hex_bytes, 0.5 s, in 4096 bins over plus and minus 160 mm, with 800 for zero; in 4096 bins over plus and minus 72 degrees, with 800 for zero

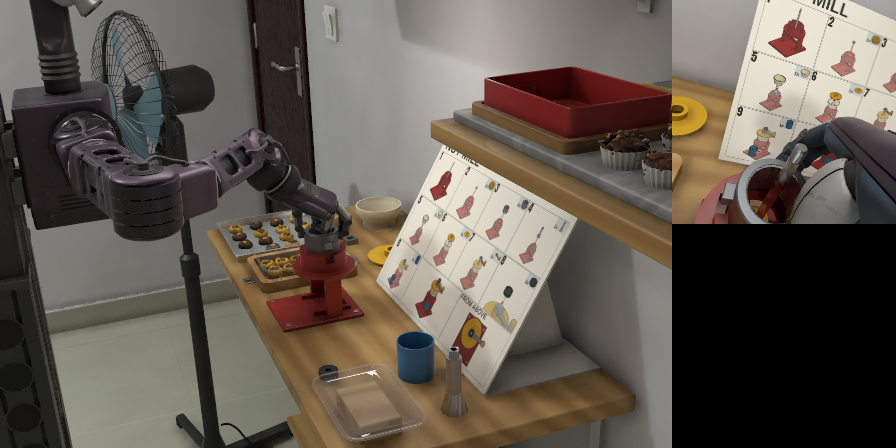R -55 519 1321, 1 94 33, 100 0 -3, 53, tips 12 7 105, 20 73 106, 5 72 105, -8 36 47, -18 35 43. Base. Camera 666, -2 36 93, 100 6 0

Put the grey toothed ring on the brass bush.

7C38018AE8008008008998068277E88007E77FA8007E67F3800800800800800800800800800
